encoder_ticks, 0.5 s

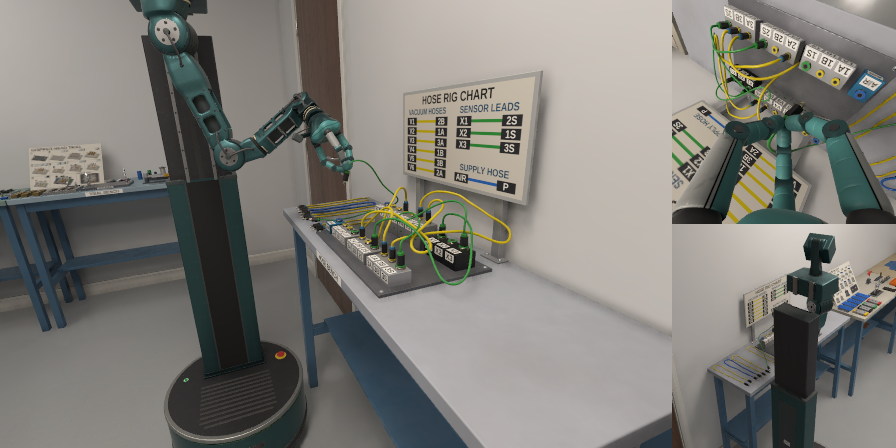R joints -78 12 115 -60 -90 -104, 316 392 1099, 44 35 -83, -90 24 -37, 3, tips 0 -9 152, 9 5 149, -8 5 152. Torso joints 828. Base. Camera 1209 68 1230, -91 29 -30, 32 94 -6
1163,2185,3353,1363,1027,870,3,0,-9,152,9,5,149,-8,5,152,828,0,0,2048

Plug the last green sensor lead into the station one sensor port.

1195,2062,3241,1260,1175,1244,0,0,-4,150,9,5,149,-1,1,148,828,0,0,2048
